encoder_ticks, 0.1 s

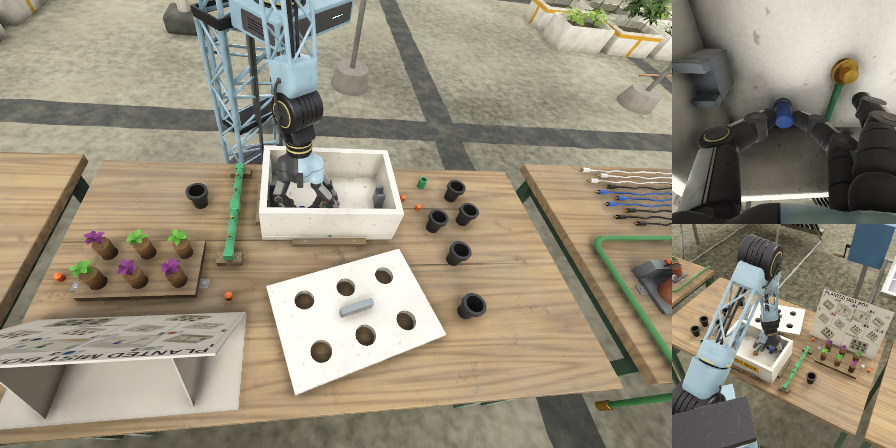R joints 48 45 8 120 -37 5 -50, 517 -375 55, 17 -8 -98, 72 69 6, 16, tips 0 -21 174, 30 95 176, 0 19 177, -30 95 176. Torso joints 581. Camera 859 -771 716, -30 51 -81, 77 63 12
2592,2565,2144,3419,1628,2106,1485,16,0,-21,174,30,95,176,0,19,177,-30,95,176,581

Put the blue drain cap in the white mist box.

2582,2580,2133,3412,1627,2096,1488,1,0,10,160,30,95,176,0,-28,148,-30,95,176,580
